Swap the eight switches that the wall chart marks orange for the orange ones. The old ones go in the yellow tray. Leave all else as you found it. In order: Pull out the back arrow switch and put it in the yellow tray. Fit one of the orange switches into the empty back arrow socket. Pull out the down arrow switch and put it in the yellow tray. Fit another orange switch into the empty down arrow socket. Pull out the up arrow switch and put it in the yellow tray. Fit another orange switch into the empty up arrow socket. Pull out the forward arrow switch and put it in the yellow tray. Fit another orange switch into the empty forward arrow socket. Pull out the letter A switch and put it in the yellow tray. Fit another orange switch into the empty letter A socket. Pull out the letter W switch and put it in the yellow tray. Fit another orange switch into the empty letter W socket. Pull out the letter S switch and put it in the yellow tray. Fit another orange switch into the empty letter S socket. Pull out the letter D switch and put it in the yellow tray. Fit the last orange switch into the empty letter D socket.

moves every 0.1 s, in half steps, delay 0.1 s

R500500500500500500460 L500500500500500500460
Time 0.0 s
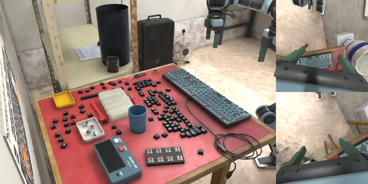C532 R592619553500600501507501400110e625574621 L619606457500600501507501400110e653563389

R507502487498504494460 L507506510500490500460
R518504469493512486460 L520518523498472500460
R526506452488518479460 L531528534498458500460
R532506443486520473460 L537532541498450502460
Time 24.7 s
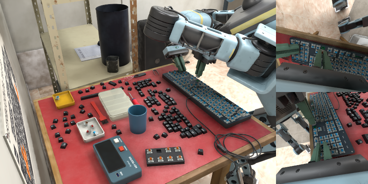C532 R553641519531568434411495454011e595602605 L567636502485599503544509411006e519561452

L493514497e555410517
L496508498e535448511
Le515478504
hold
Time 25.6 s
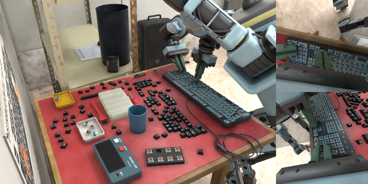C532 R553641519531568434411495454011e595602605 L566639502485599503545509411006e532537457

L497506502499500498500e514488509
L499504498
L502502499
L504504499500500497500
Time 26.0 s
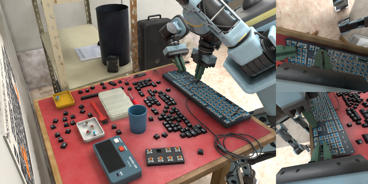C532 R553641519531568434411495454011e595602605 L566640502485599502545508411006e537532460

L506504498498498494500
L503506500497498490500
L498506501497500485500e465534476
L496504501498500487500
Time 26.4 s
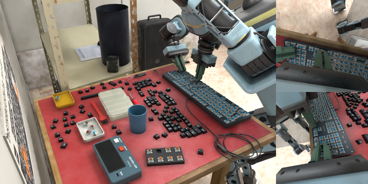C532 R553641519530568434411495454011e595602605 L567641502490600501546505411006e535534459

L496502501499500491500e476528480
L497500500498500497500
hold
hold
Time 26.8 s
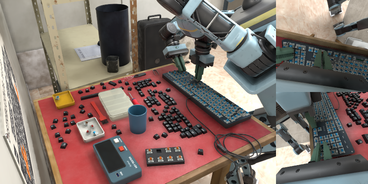C532 R553641519531568434411495454011e595602605 L567641502496600499546501411006e530540455

L497504500e493508500
L497506500e488516501
Le493512500
hold
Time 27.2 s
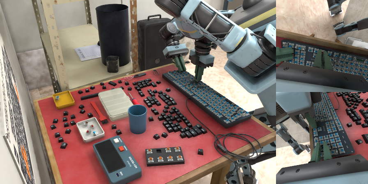C532 R553641519530568434411495454011e595602605 L567641502496600499546501411006e528541455

hold
hold
L497504500e497508502
L497508500e491516501
L497512500e488522504
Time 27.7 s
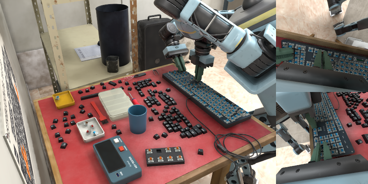C532 R553641519530568434411495454011e595602605 L567642502496600499546501411006e528542454

L497516500e486524505
Le493518507
R501522502
L497508500e494514502
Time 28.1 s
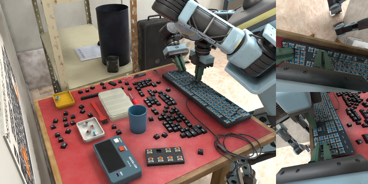C532 R553641519530569434411495454011e595602605 L567642502496600499546501411006e526545454

L497500500e492514496
R501520502 Le496508498
hold
L497500500500500503500
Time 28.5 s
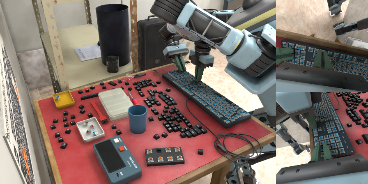C532 R553641519530568434411495454011e595602605 L567641502496600499546501411006e525547453

hold
hold
L497500500500500500510
L497500500500500500504
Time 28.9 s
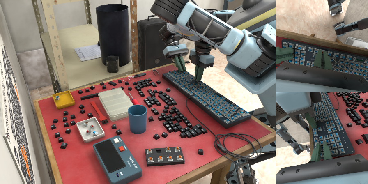C532 R553641519530568434411495454011e595602605 L567641502496600499546501411006e525547453

hold
L500492503e498504497
L500486503e494510492
L494488509e491516494
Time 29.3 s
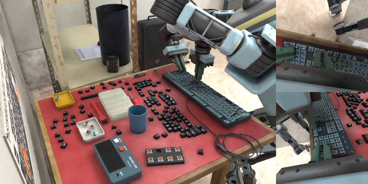C532 R553641519530568434411495454011e595602605 L567640502495600499546501411010e525547453

L490492517500502500500e492516499
L490500520
L489504518
L493504510
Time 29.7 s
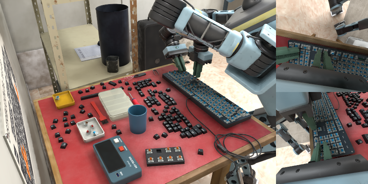C532 R553641519531568434411495454011e595602605 L565639505495600499546501411010e523550452

hold
L498502501
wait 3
L500504500
L500508500499498498500
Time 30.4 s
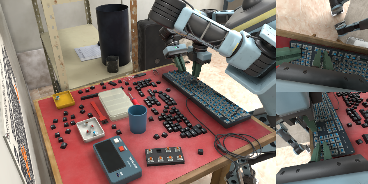C532 R553641519530568434411495454011e595602605 L564639506495600499546501411010e523550453

L500510500
L498510501
L498508501
hold
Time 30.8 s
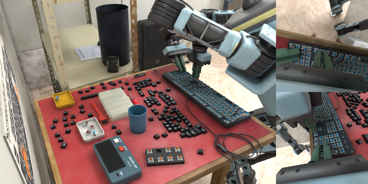C532 R553641519531568434411495454011e595602605 L565641506496600499546501411010e523552454

hold
L498502501500500500490
hold
hold
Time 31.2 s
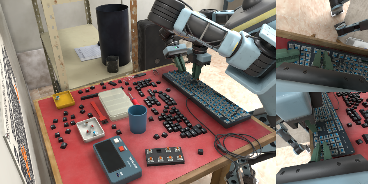C532 R553641519530568434411495454011e595602605 L565641506496600499546501411010e523552454

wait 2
L497498500
L498496501
L498492501
L498488501
L500482500
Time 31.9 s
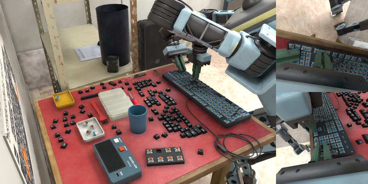C532 R553641519531568434411495454011e595602605 L565641506496600499546501411006e523552454

L500486500
hold
L498498501
hold
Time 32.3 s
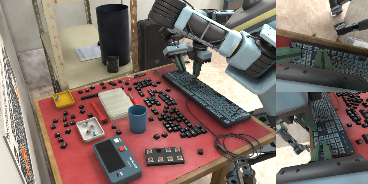C532 R553641519530568434411495454011e595602605 L565638506496600499546501411006e523550453

hold
hold
L497488500
L494476499e495502484
L479470495500502503500e490510470
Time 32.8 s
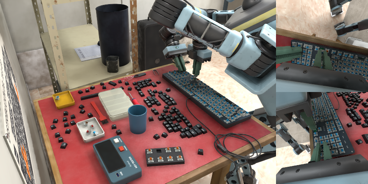C532 R553641519530568434411495454011e595602605 L565636506496600499546501411006e523550452

L459472491499504506500e489512458
L429480485497506507500e483530443
L406490479497506510500e482536431
L395498475497504510500e491524430
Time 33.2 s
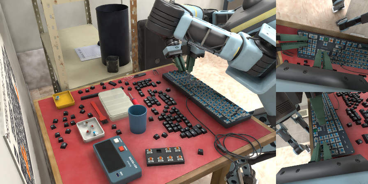C532 R553641519530568434411495454011e595602605 L553631503492600498544502410006e520553443

L394500473498506511500e500514436
L392500474497506512500e502510442
L394500476497506512500e502516452
L395500478497506512500e497534458
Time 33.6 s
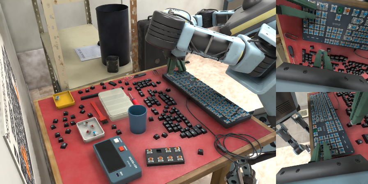C532 R553641519530568434411495454011e595602605 L530630497484599496540503408006e519558428

L395502475497506512500e497536458
L394502473497506512500e502522462
L394500476497506512500e503514470
L394500476497506512500e503510480
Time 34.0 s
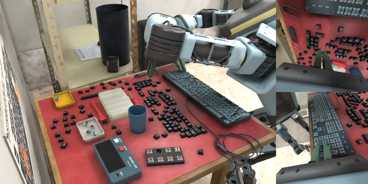C532 R553641519530568434411495454011e595602605 L510631492476597495536504407006e519564419

L394502476497506512500e502508486
L394500476497506512500e502506489
L394500476495506511500
L394500476495506511500
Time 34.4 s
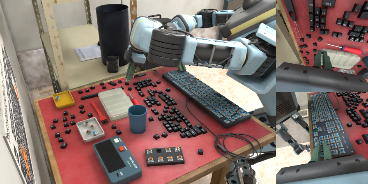C532 R553641519530568434411495454011e595602605 L487630486468594493531504405006e520566415

L394502476497506512500
L394502476497506512500
L395500478495506511500e493508517
L393502479495506511500e493502525
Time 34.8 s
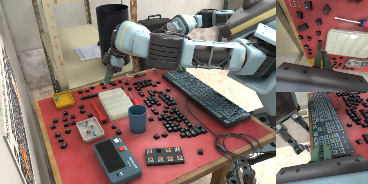C532 R553641519530568434411495454011e595602605 L461631479459591492526503404006e519569416

L393504479497506512500
L395508478497506512500
L395510478497506512500
L396512479497506512500
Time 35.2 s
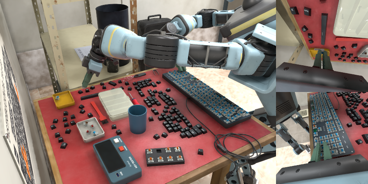C532 R553641519530568434411495454011e595602605 L441631474453588490523501403006e517572422

L403514482495504511500
L425514488497504510500
L451510494
L474504499500502503500
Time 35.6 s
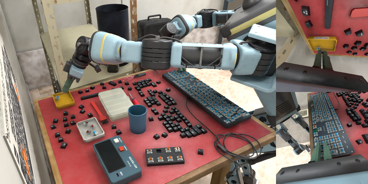C532 R553641519531568434411495454011e595602605 L420634469446584489519500402006e514579433

hold
hold
hold
hold
L495506489500496500500
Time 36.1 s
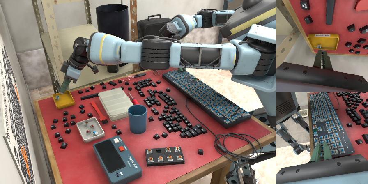C532 R553641519531568434411495454011e595602605 L418634469445583490518500402006e514580436

L490512480500494500500
L490524475500496500500
L490534480501496502500
L493534488e498510501
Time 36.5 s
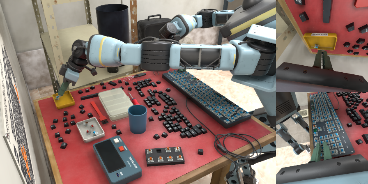C532 R553641519531568434411495454011e595602605 L417636466446583488521500402006e514582435

L498530497500500500510
L498516501500500500504
hold
hold
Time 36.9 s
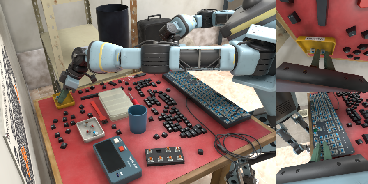C532 R553641519530568434411495454011e595602605 L416643463445583488523500403012e514584436

hold
hold
hold
hold
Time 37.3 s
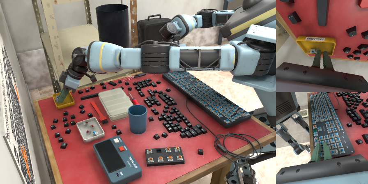C532 R553641519531568434411495454011e595602605 L416643463445583488523500403010e514584436

L498488501
L502474499499500498500
L512462489499502496500
L528460474501502492500
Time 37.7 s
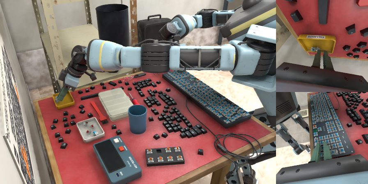C532 R553641519531568434411495454011e595602605 L416640463445583487523500403010e514582435

L551466455502502489500
Re499504498 L573478440501502487500e525466395
L581488431501502484500e534474394
L584494432503502483500e541488396
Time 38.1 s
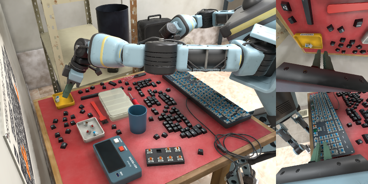C532 R553641519531568434411495454011e595602605 L427632454451586489521499402010e517575418

L584498432503502483500e542498405
L585500430501502484500e547500411
L585502430501504482500
L584504432501504482500
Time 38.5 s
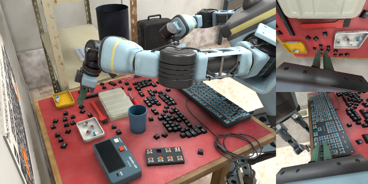C532 R553641519531568434411495454011e595602605 L445630439460591491519499402010e527574396

L583504430503502483500
L583504430503502483500
L584502432503504483500
L584502432503504483500
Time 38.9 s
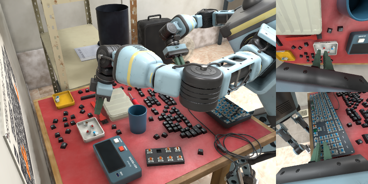C532 R553641519530568434411495454011e595602605 L464630424471596494516499401010e540579380

L583502430503502483500
L584504429501502482500
L583504430501504482500
L583504430503504483500e573524461
